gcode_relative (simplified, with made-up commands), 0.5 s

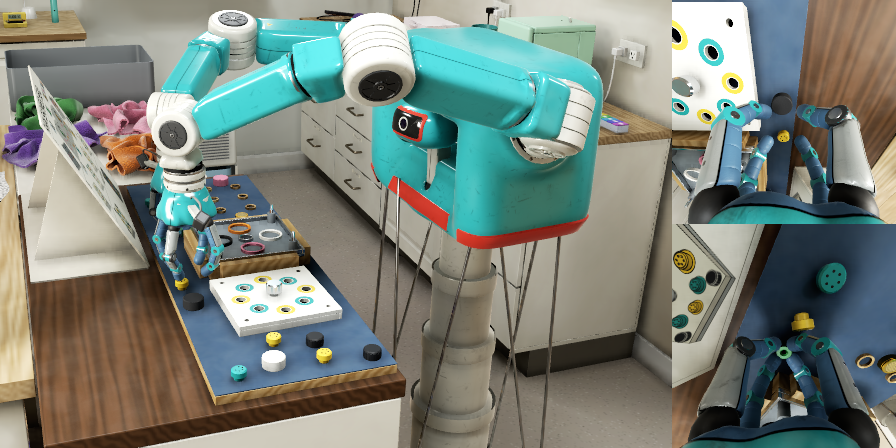R 520 -144 31, -1 0 -100, -95 32 1, 14, tips 0 -14 123, 14 0 123, 0 13 122, -13 0 123. L 567 126 86, -1 -1 -100, 71 71 -2, 41, tips 0 28 123, 27 0 123, 0 -27 123, -27 0 123. Base. Camera 847 1300 656, -37 -84 -39, -92 39 3

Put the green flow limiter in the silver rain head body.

T1 G91 G1 X-0.1 Y0.3 Z18.2 A0.0 B0.0 C0.0 S0.0
T2 G91 G1 X0.0 Y0.0 Z0.0 A0.0 B0.0 C0.0 S41.7
